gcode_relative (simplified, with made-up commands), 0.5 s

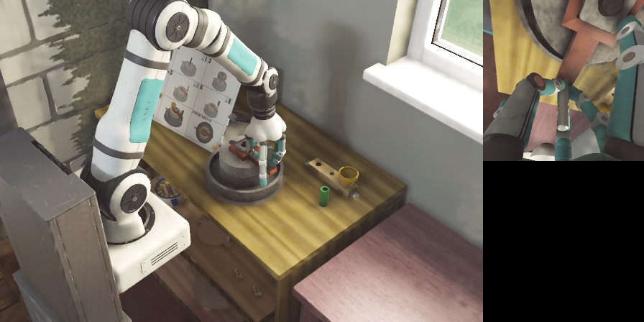R 522 -6 139, 2 -13 -99, 79 -60 10, 4, tips 0 -10 144, 95 -28 142, 6 9 146, -6 7 147, -89 -29 145. Base. Camera -381 -832 1199, 53 54 -66, 72 -70 0

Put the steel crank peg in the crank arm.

G91 G1 X3.7 Y0.4 Z10.2 A2.0 B-0.8 C-3.3 S20.4
